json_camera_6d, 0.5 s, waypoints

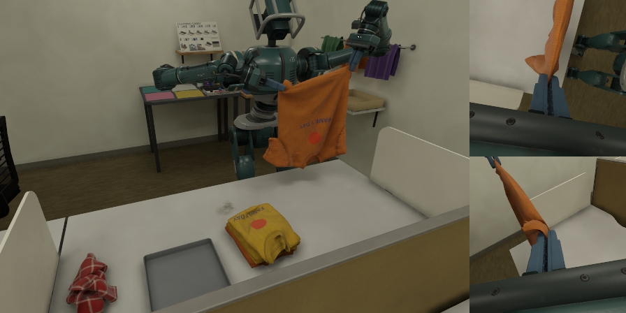R 171 -252 1031, 94 34 8, -8 43 -90, 3. L 449 -343 1092, -31 90 32, -39 -42 82, 4. Base. Camera 706, 0 -89 -46
{"right": {"position": [0.171, -0.252, 1.031], "rotation": [0.341, -0.833, -0.435, -0.082, 0.435, -0.897], "gripper": 0.003}, "left": {"position": [0.449, -0.343, 1.092], "rotation": [-0.870, -0.130, -0.476, -0.385, -0.425, 0.819], "gripper": 0.004}, "base": [0.000, 0.000, 0.000]}

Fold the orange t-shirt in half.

{"right": {"position": [0.170, -0.255, 1.032], "rotation": [0.349, -0.820, -0.454, -0.073, 0.459, -0.885], "gripper": 0.005}, "left": {"position": [0.448, -0.344, 1.095], "rotation": [-0.873, -0.130, -0.469, -0.376, -0.430, 0.820], "gripper": 0.000}, "base": [0.000, 0.000, 0.000]}
